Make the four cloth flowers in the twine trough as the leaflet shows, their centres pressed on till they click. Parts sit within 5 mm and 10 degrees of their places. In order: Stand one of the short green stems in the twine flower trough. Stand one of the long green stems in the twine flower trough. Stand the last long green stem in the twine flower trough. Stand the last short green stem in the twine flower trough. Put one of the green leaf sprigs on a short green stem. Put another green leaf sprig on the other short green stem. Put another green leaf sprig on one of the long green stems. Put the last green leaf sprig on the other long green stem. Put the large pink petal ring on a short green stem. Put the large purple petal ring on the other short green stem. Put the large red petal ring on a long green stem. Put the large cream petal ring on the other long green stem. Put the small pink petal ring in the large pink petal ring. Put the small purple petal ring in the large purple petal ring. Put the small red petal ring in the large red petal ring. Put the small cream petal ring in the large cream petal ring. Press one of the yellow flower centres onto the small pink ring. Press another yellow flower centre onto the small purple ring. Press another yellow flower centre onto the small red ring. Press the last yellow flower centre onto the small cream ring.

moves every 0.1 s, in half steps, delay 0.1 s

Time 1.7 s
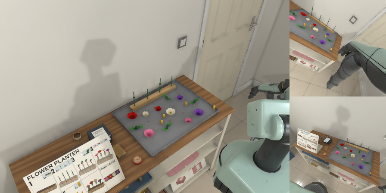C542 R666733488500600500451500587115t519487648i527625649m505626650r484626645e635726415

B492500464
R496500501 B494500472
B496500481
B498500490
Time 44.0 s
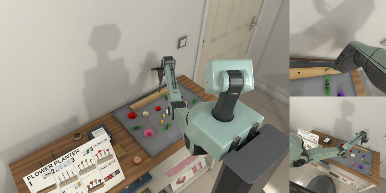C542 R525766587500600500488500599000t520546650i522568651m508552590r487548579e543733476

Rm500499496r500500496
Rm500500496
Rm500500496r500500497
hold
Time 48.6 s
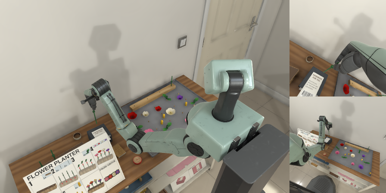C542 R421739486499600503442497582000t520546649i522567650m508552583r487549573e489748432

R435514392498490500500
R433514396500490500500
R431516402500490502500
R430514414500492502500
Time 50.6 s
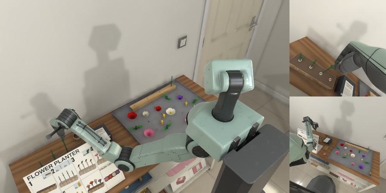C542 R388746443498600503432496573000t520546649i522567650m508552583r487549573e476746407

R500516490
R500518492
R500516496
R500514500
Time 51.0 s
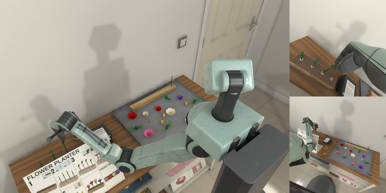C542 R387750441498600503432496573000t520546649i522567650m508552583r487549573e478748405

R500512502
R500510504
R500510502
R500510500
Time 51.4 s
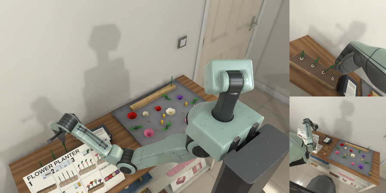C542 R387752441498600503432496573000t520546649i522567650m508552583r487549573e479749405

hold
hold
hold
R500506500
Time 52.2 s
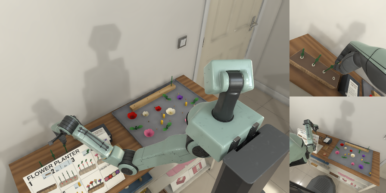C542 R387757441498600503432496573000t520546649i522567650m508552583r487549573e481752405

R500518500
R500516500
R500512500
R502506500
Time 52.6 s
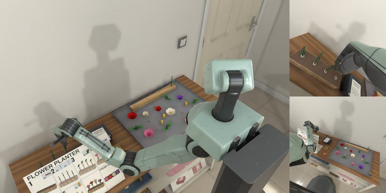C542 R387761441497600502432496573000t520546649i522567650m508552583r487549573e482753405

hold
R500500500
hold
hold
hold
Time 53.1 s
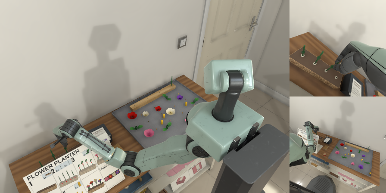C542 R387762441497600502432496573000t520546649i522567650m508552583r487549573e483754405

Rt500502500i500498500
Rt500501500i500499500
Rt500499500i500501500
hold
Rt500499500i500501500
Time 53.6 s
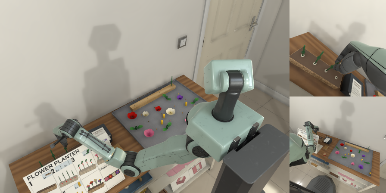C542 R387762441497600502432496573000t520545649i522569650m508552583r487549573e483754405

Rt500498500i500502500
Rt500495500i499505500
Rt500495500m500500503r500499503
Rr500499505
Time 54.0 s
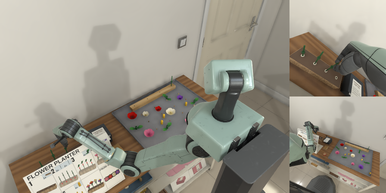C542 R388762441497600502432496573001t520542649i521572650m508552583r487549574e483754405

Ri500501500
Rt500499500m500500503r500500503
hold
Rm499500503r500500501
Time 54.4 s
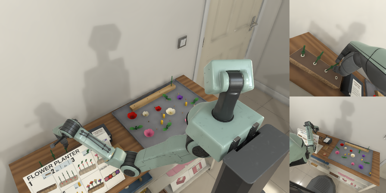C542 R388762441497600502432496573005t520539649i521573650m508552587r487548579e483754405

hold
hold
R500486500m500500501
R502472502
R512460512
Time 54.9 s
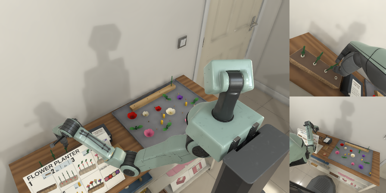C542 R387760441497600502432496573005t519539649i521573650m508552589r487548579e482753405

R525454527500504500500
R553464555500508500500
R576480580500514500500
R588490594500518498500
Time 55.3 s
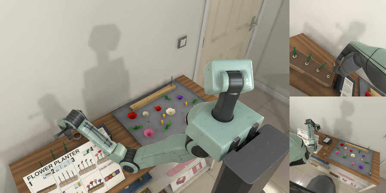C542 R398751452496600503436496577005t519539649i521573650m508552590r487548579e484753411

R590492594500522498500
R592494592500526498500
R594498591500528498500
R596500591500528498500
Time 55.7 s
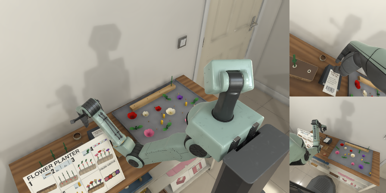C542 R416750470497600503449496586005t519539649i521573650m508552590r487548579e489756418

R600504589500530498500
R602510585500530498500
R602514581500530498500
R600512581500530498500
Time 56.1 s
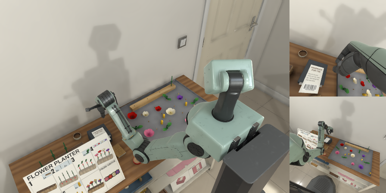C542 R440752491498600503472497596005t519539649i521573650m508552590r487548579e500760428

R600510583502528498500
R598504587502524500500
R592502586500520500500
R578500578500516498500
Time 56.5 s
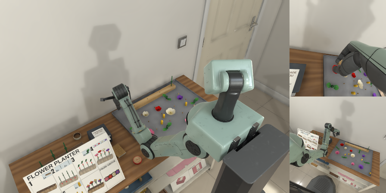C542 R459753508498600503489496599005t519539649i521573650m508552590r487548579e507761434

R560500568502510498500
R537498549502506498500
R521498529
R508500512502502500500
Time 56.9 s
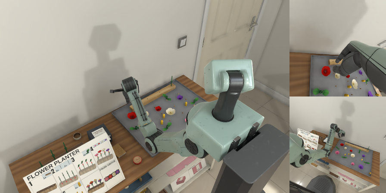C542 R471753521500600503495497600005t519539649i521573650m508552590r487548579e513759442

hold
R500500500
hold
hold
B500500492
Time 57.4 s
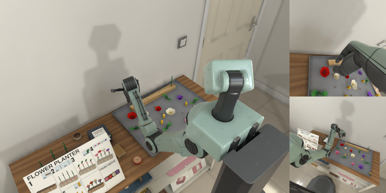C542 R472753522499600504496496600005t519539649i521573650m508552590r487548579e513759442

B500500477
R502500500 B500500463
R504500502 B500500454
R504500502 B500500451
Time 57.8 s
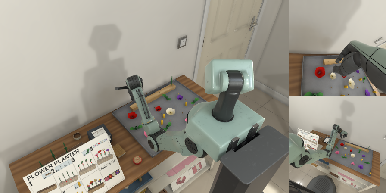C542 R481753527500600504502496600005t519539649i521573650m508552590r487548579e518759445

B500500454
B500500465
B500500479
R496500499
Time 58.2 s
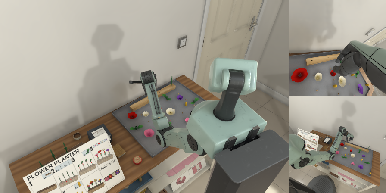C542 R503753537500600504516496599005t519539649i521573650m508552590r487548579e528759451

hold
hold
hold
hold
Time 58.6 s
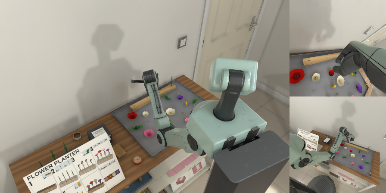C542 R505753538500600504517496598005t519539649i521573650m508552590r487548579e529759452

E501500
E516500
E545500
E579501
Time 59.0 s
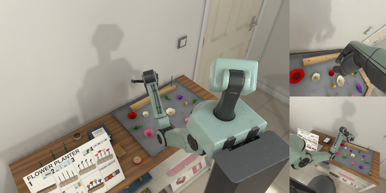C542 R505753538500600504517496599005t519539649i521573650m508552590r487548579e529759452

E605501
E615501
E606501
E578501
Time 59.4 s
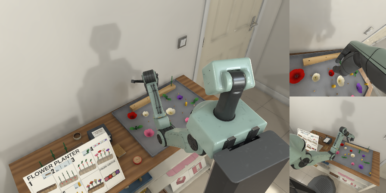C542 R504753538500600504517496599005t519539649i521573650m508552590r487548579e529759452

hold
hold
hold
hold
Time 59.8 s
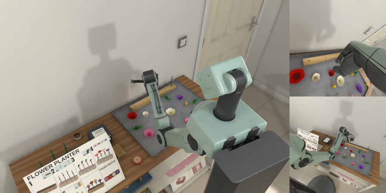C542 R505753538500600504517496599005t519539649i521573650m508552590r487548579e529759452

hold
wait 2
R507500508t500497500i500503500
R515500522t500496500i499504500
R530502541
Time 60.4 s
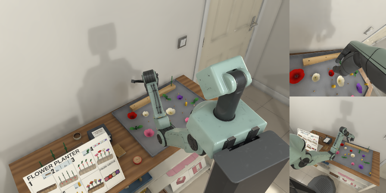C542 R506753539500600504517496599007t519537649i521575650m508552590r487548579e530758453

R544502561500498500500
R560502583500496500500
R569502595499496502500
R574502602499496502500
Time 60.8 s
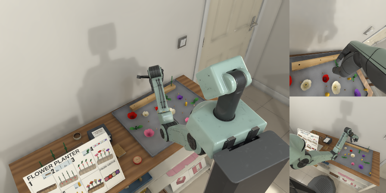C542 R514753552501600503515497599011t519535649i521577650m508552590r487548579e534755459

R576502603500496500500
R574502602500496500500
R572500598500496500500
R566500588
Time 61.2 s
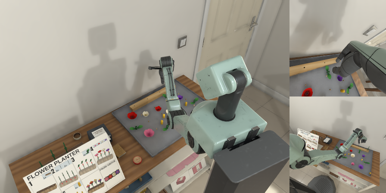C542 R532754576500600500512500599011t519535649i521577650m508552590r487548579e546739475

R559500580502498501500
R553502574
R546500566504498500500
R540500556
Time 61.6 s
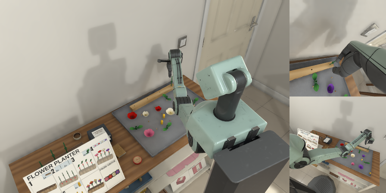C542 R543755592500600498510502599011t519535649i521577650m508552590r487548579e551727482

R532500545503498499500
R522498530
R512498516
hold
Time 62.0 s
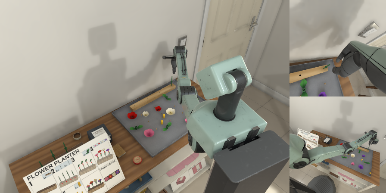C542 R551755602500600499509501600011t519535649i521577650m508552590r487548579e555713488

R497500501
R497500501
hold
R500508500e500510500
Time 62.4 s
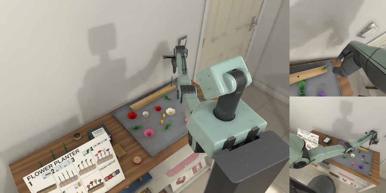C542 R551755602500600500509500600011t519535649i521577650m508552590r487548579e555714488

R500518500e500522500
R500526500e500528500
R500522500e500522500
R500510500
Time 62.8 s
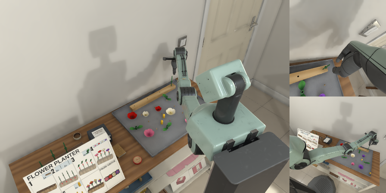C542 R551759603500600500509500600011t519535649i521577650m508552590r487548579e555719488

hold
hold
hold
R500500500
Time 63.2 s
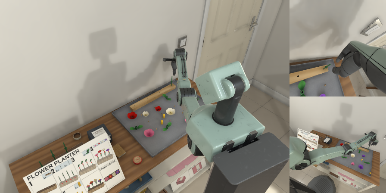C542 R551760602500600500509500600011t519535649i521577650m508552590r487548579e555719488

R498492499
R498482499
R496476500
R497478501
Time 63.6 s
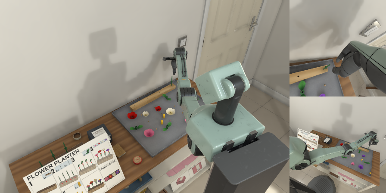C542 R551757602500600500509500600011t519535649i521577650m508552590r487548579e555718488

R498486499
hold
R500500500
hold
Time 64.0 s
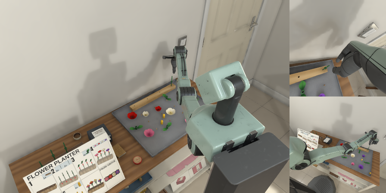C542 R550755602500600500509500600011t519535649i521577650m508552590r487548579e555717488

R500500500
R500508500e501514498
R500522500e501526498
R500528500e501530498
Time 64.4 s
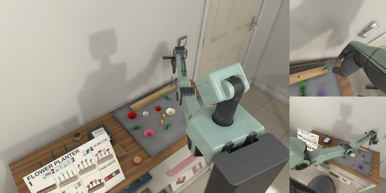C542 R550757602500600500509500600011t519535649i521577650m508552590r487548579e555718488

R500520500
hold
hold
hold
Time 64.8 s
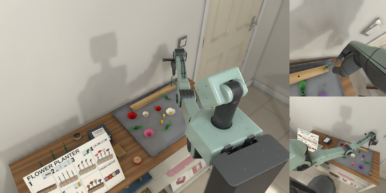C542 R550760602500600500509500600011t519535649i521577650m508552590r487548579e555722488

hold
R497510505
R495518509
R493532512
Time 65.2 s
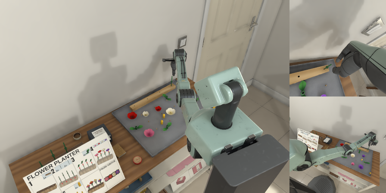C542 R550762603500600500509500600011t519535649i521577650m508552590r487548579e555721488

R491546516502502501500
R493550512
R497544505
R500532500
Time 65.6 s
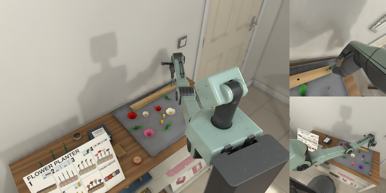C542 R549772606500600500510500600011t519535649i521577650m508552590r487548579e554718489

R500522500
R500510500
R500504500
hold
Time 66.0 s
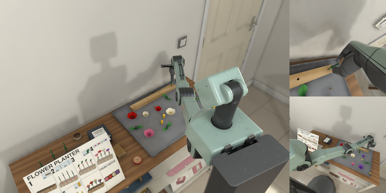C542 R549775606500600500510500600011t519535649i521577650m508552590r487548579e554719489

hold
Rt500503500i500497500
Rt500506500i501494500
Rt500506500i501494500
Rt500505500i501494500
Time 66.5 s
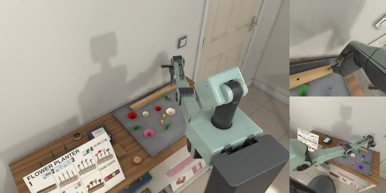C542 R549775606500600500510500600003t519540649i521572650m508552590r487548579e554719489

Rt500505500i501494500
Rt500505500i501494500
Rt500505500i501494500
Rt500501499i500497499
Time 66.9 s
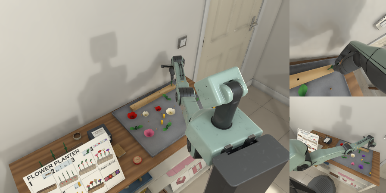C542 R549775606500600500510500600000t519544649i522567651m508552590r487548579e554719489

Rt500504498i500495498m500500498r500500499
Ri500496498m500500496r500500497
Rr500500496
Ri500500499m500500496
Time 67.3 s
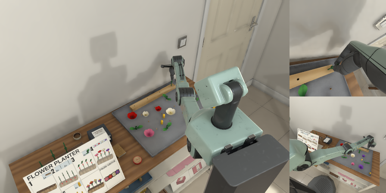C542 R549775606500600500510500600000t519542649i522562650m508552586r487548577e554719489

Rt501506499i500500499m500500497r500501497
hold
hold
R499494502
R498488504
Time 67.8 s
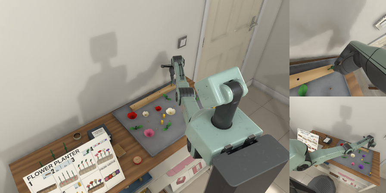C542 R549775606500600500510500600000t519542649i522562650m508552584r487549574e554719489

R498476504
R499468502
R500458500
R500454500
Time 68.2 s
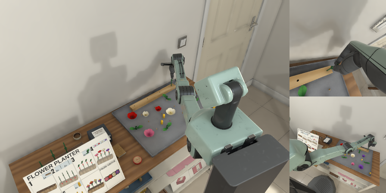C542 R548771606500600500510500600000t519542649i522562650m508552584r487549574e554716490

R500464500t502507498i500501499m500500499r500500499
R501478498
R501490498
R500498500
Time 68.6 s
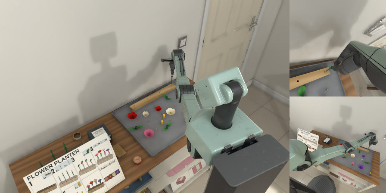C542 R549763606500600501510499600000t519542649i522563650m508552583r487549573e554715490

hold
hold
R500498500
R500492500e500490500
